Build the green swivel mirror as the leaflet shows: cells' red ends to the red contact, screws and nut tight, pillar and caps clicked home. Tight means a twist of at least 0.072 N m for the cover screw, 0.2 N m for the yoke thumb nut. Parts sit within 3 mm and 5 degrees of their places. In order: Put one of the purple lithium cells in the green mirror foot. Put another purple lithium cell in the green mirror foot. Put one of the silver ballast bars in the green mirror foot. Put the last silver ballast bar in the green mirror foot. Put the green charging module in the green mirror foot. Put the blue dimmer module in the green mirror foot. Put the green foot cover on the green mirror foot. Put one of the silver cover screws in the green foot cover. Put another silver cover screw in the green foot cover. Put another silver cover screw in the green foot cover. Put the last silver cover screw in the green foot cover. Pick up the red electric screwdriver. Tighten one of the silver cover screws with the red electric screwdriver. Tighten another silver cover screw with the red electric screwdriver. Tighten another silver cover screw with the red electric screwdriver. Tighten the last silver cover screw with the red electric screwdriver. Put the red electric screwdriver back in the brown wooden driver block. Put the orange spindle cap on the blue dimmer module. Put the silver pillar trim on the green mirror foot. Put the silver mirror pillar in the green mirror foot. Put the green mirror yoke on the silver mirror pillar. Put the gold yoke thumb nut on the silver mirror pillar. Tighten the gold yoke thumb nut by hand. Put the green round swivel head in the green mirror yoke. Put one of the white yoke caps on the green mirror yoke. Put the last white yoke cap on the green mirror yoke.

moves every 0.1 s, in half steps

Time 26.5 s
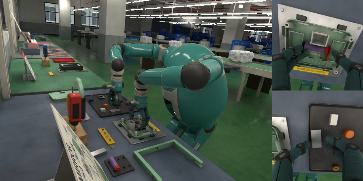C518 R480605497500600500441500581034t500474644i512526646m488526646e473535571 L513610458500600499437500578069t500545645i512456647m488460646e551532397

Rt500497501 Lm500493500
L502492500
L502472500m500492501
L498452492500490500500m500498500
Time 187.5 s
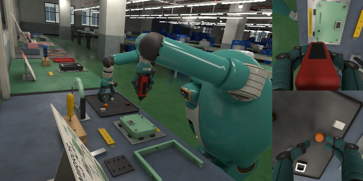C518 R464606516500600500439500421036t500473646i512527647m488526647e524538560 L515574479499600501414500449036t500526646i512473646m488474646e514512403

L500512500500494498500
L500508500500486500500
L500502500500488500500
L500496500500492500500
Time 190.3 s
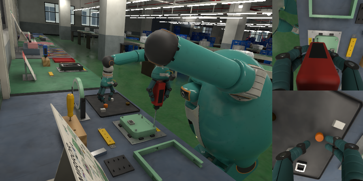C518 R464606516500600500439500421036t500473646i512527647m488526647e524538560 L532572448500600500413500451036t500526646i512473646m488474646e518510375

hold
hold
L500502500
L500506500
L500510500
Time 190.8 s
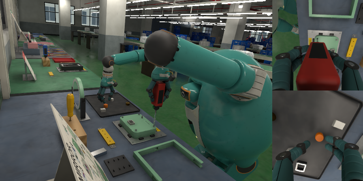C518 R464606516500600500439500421036t500473646i512527647m488526647e524538560 L532573448500600500413500451036t500526646i512473646m488474646e517510375

L500512500t500473489i500520494m500521493
L502514500
hold
hold
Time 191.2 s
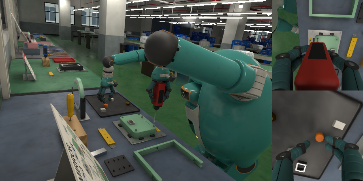C518 R464606516500600500439500421036t500473646i512527647m488526647e524538560 L532573448500600500413500451036t500526645i512473646m488473646e517510375

hold
hold
hold
L500512498
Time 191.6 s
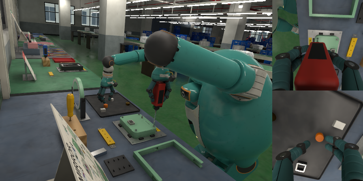C518 R464606516500600500439500421036t500473646i512527647m488526647e524538560 L532573448500600500413500451036t500526645i512473646m488473646e517510375

hold
hold
hold
L500512498
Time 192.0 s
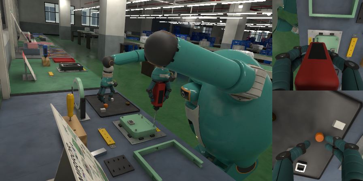C518 R464606516500600500439500421036t500473646i512527647m488526647e524538560 L532573448500600500413500451036t500526645i512473646m488473646e517510375

hold
hold
L502512498
hold
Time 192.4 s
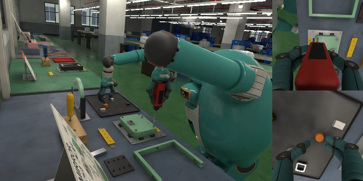C518 R464606516500600500439500421036t500473646i512527647m488526647e524538560 L532573448500600500413500451036t500526645i512473646m488473646e517510375

L500512498
L500514498
hold
hold
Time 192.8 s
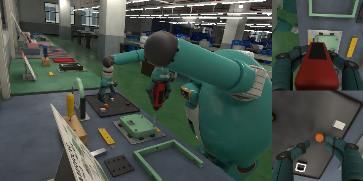C518 R464606516500600500439500421036t500473646i512527647m488526647e524538560 L532574448500600500413500451036t500526645i512473646m488473646e517511375

hold
hold
hold
hold
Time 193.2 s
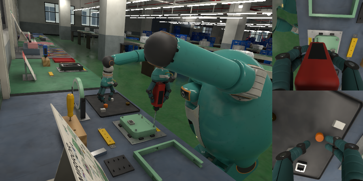C518 R464606516500600500439500421036t500473646i512527647m488526647e524538560 L532574448500600500413500451036t500526645i512473646m488473646e517511375

hold
L500512498
hold
hold
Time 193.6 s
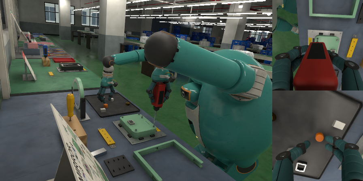C518 R465606516500600500439500421036t500473646i512527647m488526647e524538560 L532574448500600500413500450036t500525645i512472646m488473646e517511375

L500514498
Li500523494m500522493
L498512498
hold
hold
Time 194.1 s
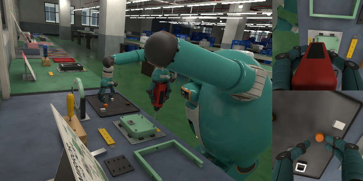C518 R465606516500600500439500421036t500473646i512527647m488526647e524538560 L532574448500600500414500449036t500525645i512471646m488473646e517511375

hold
hold
hold
L500514498
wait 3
L500512498
hold
hold
L500510498500494500500
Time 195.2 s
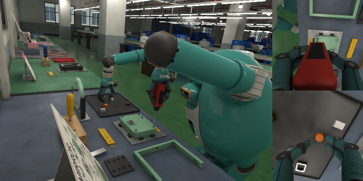C518 R464606516500600500439500421036t500473646i512527647m488526647e524538560 L532574448500600500414500449036t500525645i512472646m488473646e517511375

L500506500500486500500
L500500500500488500500
L500494500500492500500
hold
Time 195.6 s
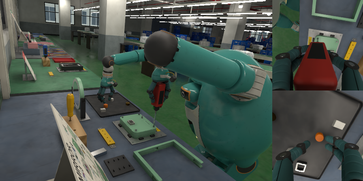C518 R464606516500600500439500421036t500473646i512527647m488526647e524538560 L532574448500600500419500441036t500525645i512472646m488473646e517510375

L500496500500500500500
hold
L500498500
hold
L500492500
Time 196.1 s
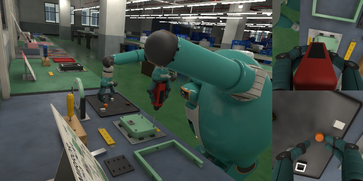C518 R464606516500600500439500421036t500473646i512527647m488526647e524538560 L532573448500600500419500441036t500525645i512472646m488473646e518510375

L498488498
L483486489500502500500
L463486479500506500500
L432484461500510500500
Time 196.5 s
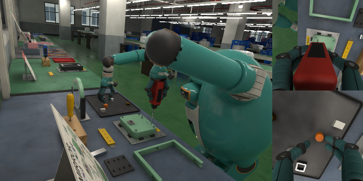C518 R464606516500600500439500421036t500473646i512527647m488526647e524538560 L528570446500600500418500443036t500525645i512472646m488473646e519509372

L411484447500512500500
L420488450500512500500
L442492465498510500500
L470496484
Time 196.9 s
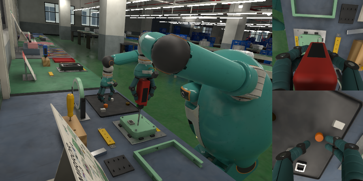C518 R464606516500600500439500421036t500473646i512527647m488526647e524538560 L511568436500600500413501450036t500525645i512472647m488473646e522512362

L491498496t500475491i500522493m500523492
hold
hold
L504508499
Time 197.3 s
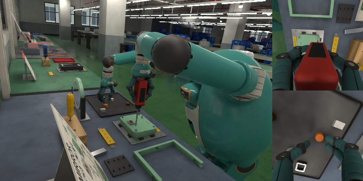C518 R464606516500600500439500421036t500473646i512527647m488526647e524538560 L510568436500600500413500450036t500526645i512473646m488473646e522512362

L506516501
L504518501
L502516500
L500508500
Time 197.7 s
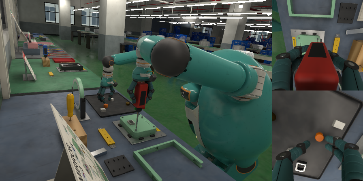C518 R464606516500600500439500421036t500473646i512527647m488526647e524538560 L511572436500600500413500450036t500526646i512473646m488473646e521514362

hold
hold
hold
L500500500
L500504500
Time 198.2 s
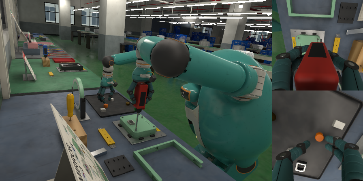C518 R464606516500600500439500421036t500473646i512527647m488526647e524538560 L511572436500600500413500450036t500526646i512473646m488473646e521514362

L500510500
L500512500
L502514500
L502514500
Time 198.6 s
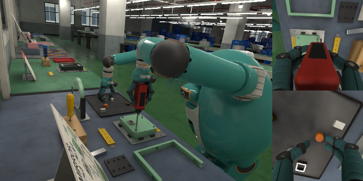C518 R465606516500600500439500421036t500473646i512527647m488526647e524538560 L511573436499600500413499450036t500526645i512473646m488473646e521515362

hold
L500514498
hold
L502514498
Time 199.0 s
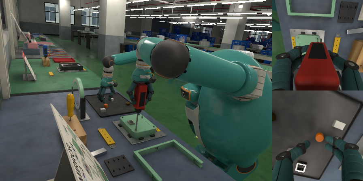C518 R465606516500600500439500421036t500473646i512527647m488526647e524538560 L510573436499600500413499450036t500526645i512473646m488473646e521515362

hold
hold
hold
hold
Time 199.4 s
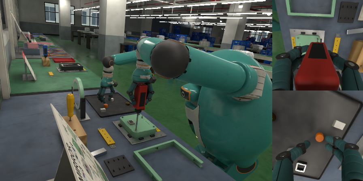C518 R464606516500600500439500421036t500473646i512527647m488526647e524538560 L511573436499600500413499450036t500526645i512473646m488473646e521515362

hold
L500514498
hold
hold
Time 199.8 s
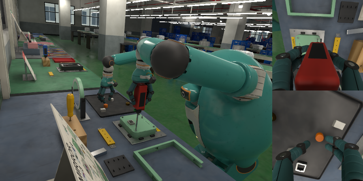C518 R464606516500600500439500421036t500473646i512527647m488526647e524538560 L510573436499600500413499450036t500526645i512473646m488473646e521515362

L502514500
hold
L502514498
hold
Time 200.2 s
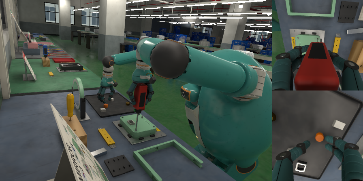C518 R464606516500600500439500421036t500473646i512527647m488526647e524538560 L511574436499600500413499450036t500526645i512473646m488473646e521515362

hold
hold
L500514498
hold
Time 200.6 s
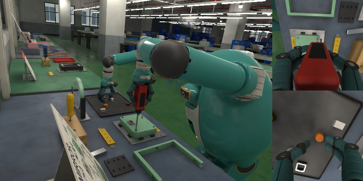C518 R464606516500600500439500421036t500473646i512527647m488526647e524538560 L510574436499600500413499450036t500526645i512473646m488473646e521515362

L502514500
L502514500
hold
L500514500500502498500m500521493
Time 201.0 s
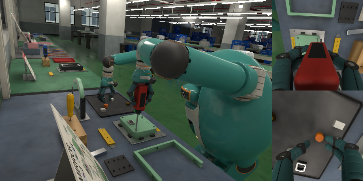C518 R464606516500600500439500421036t500473646i512527647m488526647e524538560 L511574436499600500414499450036t500526646i512473646m488474646e521515362

L500514500
hold
hold
hold
hold
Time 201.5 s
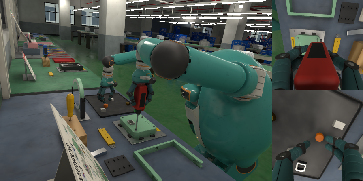C518 R464606516500600500439500421036t500473646i512527647m488526647e524538560 L510574436499600500414499449036t500526646i512473646m488474645e521515362

hold
L502516500
hold
L502514500
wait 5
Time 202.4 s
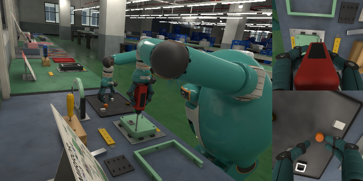C518 R464606516500600500439500421036t500473646i512527647m488526647e524538560 L510574436499600500414499449036t500526646i512473646m488474645e521515362

L500512500500494500500
L500508500500486500500
L500502500500488500500t500473490m500520494
L502496500500492498500
